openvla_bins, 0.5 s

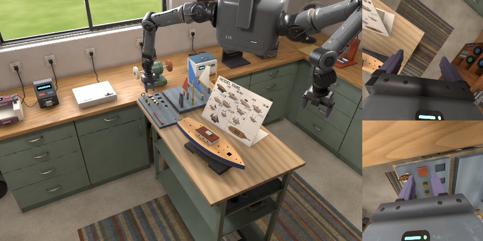R -230 -224 2202, 0 80 61, 89 -27 37, 41. L 604 -50 1350, 20 57 80, 77 41 -49, 94. Base. Camera 1237, 0 -79 -61

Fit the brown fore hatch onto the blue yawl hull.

128 146 142 128 128 128 110 128 128 128 128 128 128 255 128 128 128
